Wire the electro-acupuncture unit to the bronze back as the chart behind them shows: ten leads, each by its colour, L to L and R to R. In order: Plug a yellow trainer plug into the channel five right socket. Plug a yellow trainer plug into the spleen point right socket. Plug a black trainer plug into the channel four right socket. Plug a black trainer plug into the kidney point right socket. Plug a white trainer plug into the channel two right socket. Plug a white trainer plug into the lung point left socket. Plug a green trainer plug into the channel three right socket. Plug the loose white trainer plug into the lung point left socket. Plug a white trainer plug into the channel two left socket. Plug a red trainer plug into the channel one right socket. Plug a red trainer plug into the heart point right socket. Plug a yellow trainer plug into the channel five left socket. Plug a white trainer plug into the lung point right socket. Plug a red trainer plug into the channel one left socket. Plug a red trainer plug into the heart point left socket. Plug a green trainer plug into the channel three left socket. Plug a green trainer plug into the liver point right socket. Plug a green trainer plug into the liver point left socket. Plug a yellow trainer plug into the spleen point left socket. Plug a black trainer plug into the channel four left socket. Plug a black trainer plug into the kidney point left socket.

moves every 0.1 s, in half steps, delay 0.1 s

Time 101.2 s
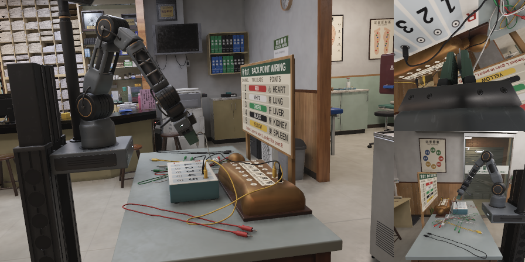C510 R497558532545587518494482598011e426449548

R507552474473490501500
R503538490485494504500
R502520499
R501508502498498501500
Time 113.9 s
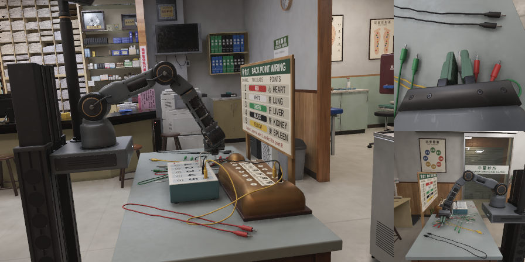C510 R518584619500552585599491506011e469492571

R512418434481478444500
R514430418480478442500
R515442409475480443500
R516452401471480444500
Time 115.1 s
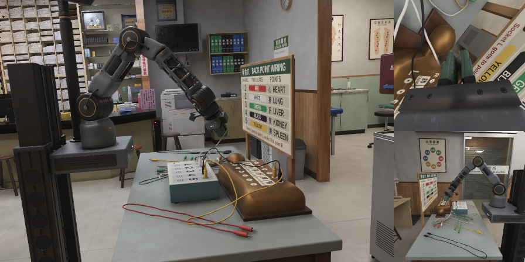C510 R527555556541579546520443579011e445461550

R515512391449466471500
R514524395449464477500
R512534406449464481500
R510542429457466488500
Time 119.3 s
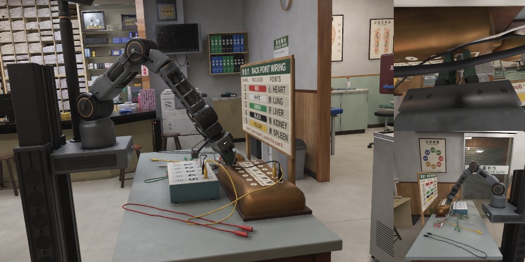C510 R530576523547587517466500594017e453472538

R502482499500500500484
R500484500
hold
hold
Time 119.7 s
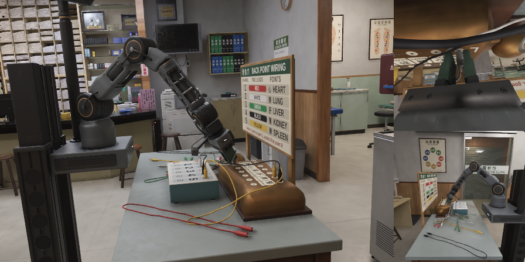C510 R530573523547587517466500594017e452471538

hold
hold
hold
hold
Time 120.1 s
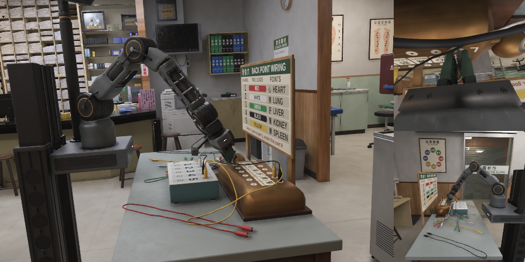C510 R530573523547587517466500594011e452471538

hold
hold
R500506500
R500514500
R500522500
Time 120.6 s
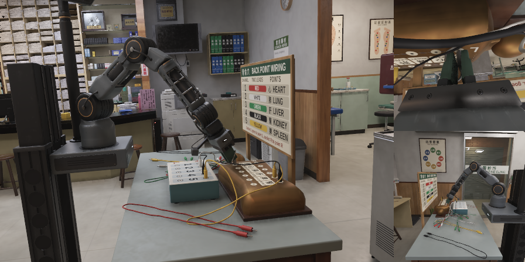C510 R530573523547587517466500594011e452471538

R500528500
hold
hold
R498524501
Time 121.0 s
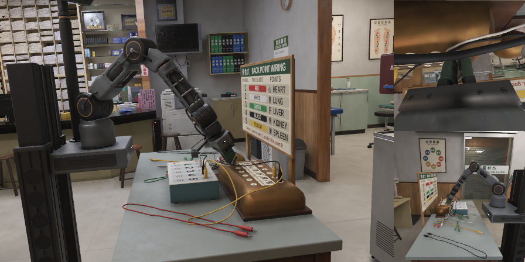C510 R531574523549586517466500594011e452472538

hold
R498516501
R498510501
R498508501
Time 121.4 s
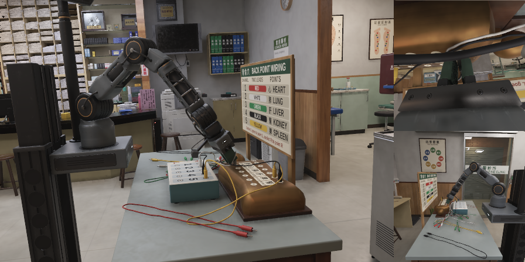C510 R531574523549586517466500594011e452472538

hold
hold
R500502500
R500496500
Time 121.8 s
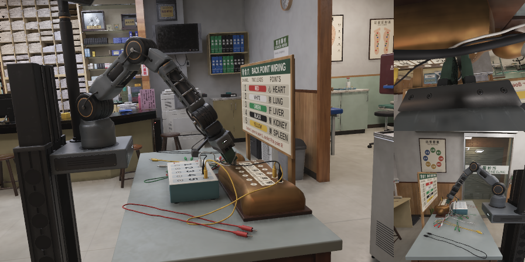C510 R531574523548586517466500594011e452471538

hold
hold
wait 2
R500494500
R500492500
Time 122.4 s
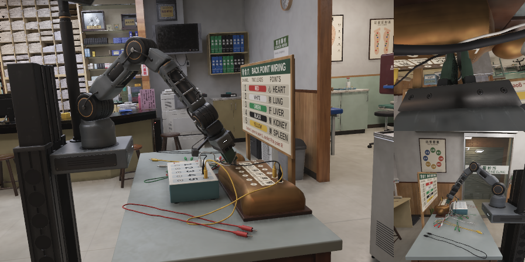C510 R530574523546587517466500594011e452471538

hold
hold
hold
R500496500
R500498500500500497512
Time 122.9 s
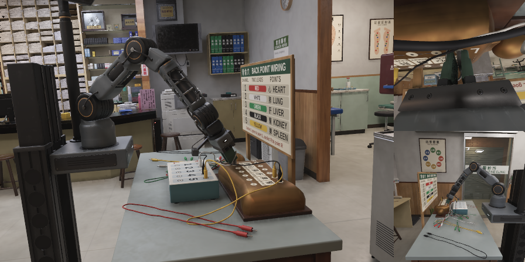C510 R531574523546587517466500594011e452471538

hold
hold
hold
hold
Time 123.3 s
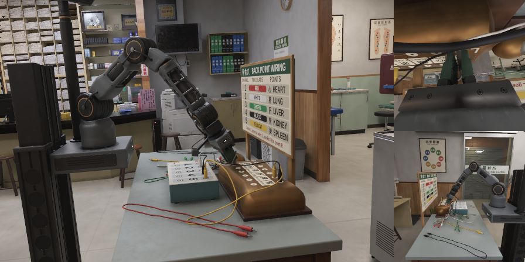C510 R531574523547587517466500594015e452471538

hold
R499498498
R492482496
R484462492500500500514
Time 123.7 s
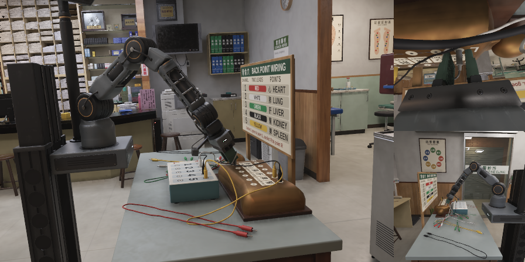C510 R530573523547587517466500594022e452471538

R477440490500502500500
R473422491503504500500
R455400508509506505500
R436408533520510515500
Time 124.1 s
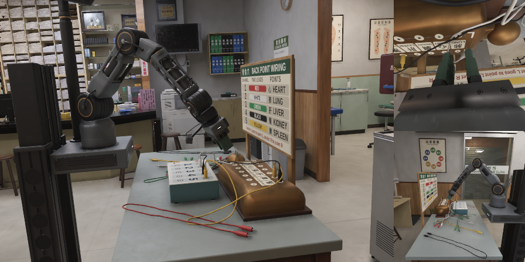C510 R525559522547587518468498595025e444463540

R419430562525514531500
R399458582527514547500
R392488593523510558500
R394510595517508566500
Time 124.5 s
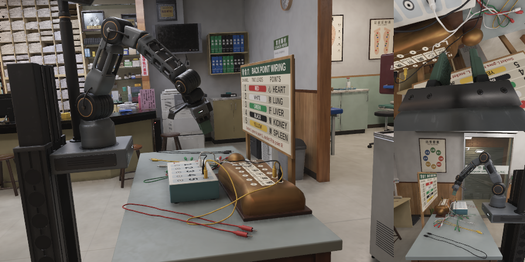C510 R506546536526592530481475595036e431452547

R400528587510506571500
R407538579503502572500
R415550570493498572500
R424558562488494571500
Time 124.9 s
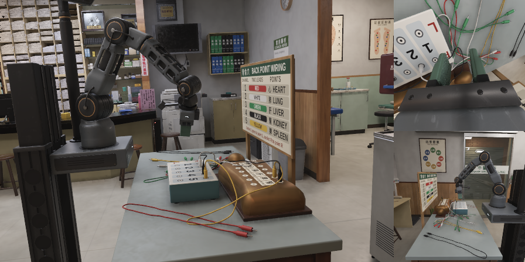C510 R485553554479592534501465594036e432452552

R433568553481492569500
R439576546475490565500
R451586534473488560500
R461590525475488553500
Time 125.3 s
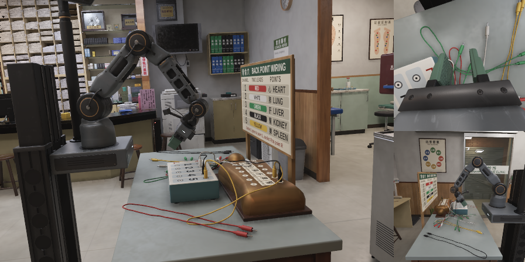C510 R471568565435574518508483598036e449463558

R476578514480490539500
R487560506486494524500
R494540502492496512500
R498526501495498507500
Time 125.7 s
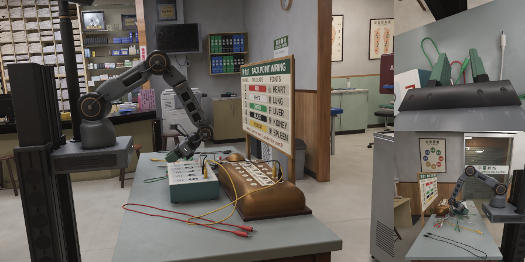C510 R466584568417556505505498600036e464482564

R498514501
hold
hold
hold
hold
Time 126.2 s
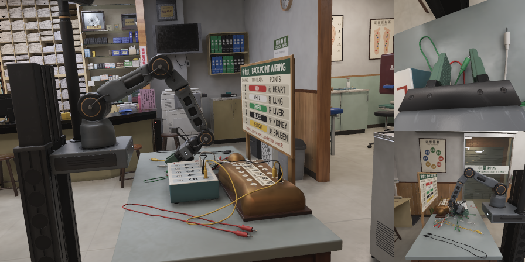C510 R466586568416554504504500600036e466486565

hold
hold
R502502499
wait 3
R491502507500502500489
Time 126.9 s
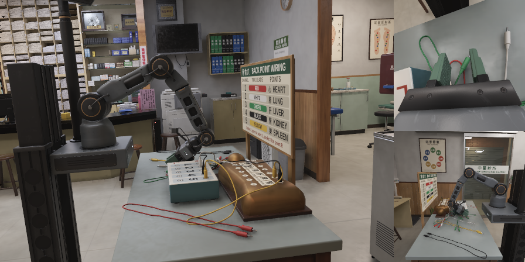C510 R467587568416554504504500600036e466486565

R484502515
R482506516500502500500
R486510511
R494516505
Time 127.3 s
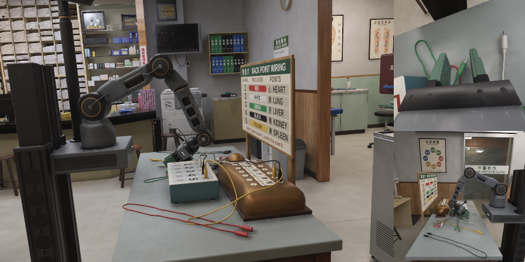C510 R463588571416554505506500600034e466486566

R498518501
R500520500
R500518500
R500512500
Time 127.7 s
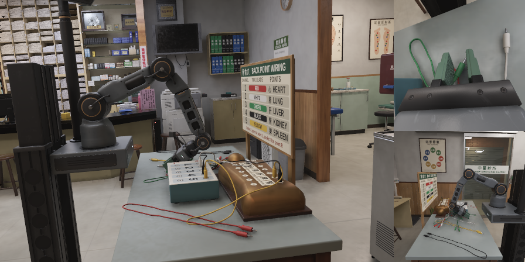C510 R463592571416554505506500600025e467488566

hold
hold
hold
R506500495
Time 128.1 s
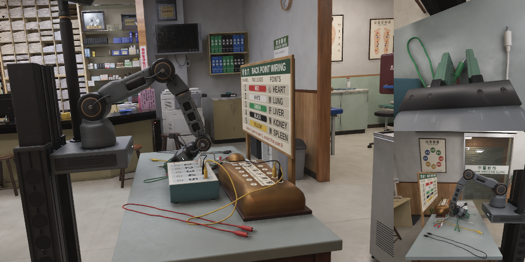C510 R463593571416554505506500600025e468490566

R513500490
R515502490
R511502491
R506502495
